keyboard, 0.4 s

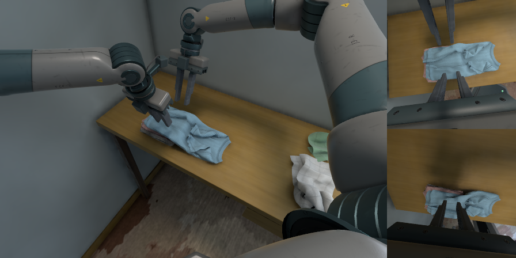R -42 463 547, -18 94 -28, 86 1 -51, 31. L -101 462 440, 16 95 28, 86 0 -51, 31. Base. Head -24 49. Camera 1416, 0 75 66, 100 0 0

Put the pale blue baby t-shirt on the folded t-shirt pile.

R> d55 f5 s34 L> d58 f4 s32
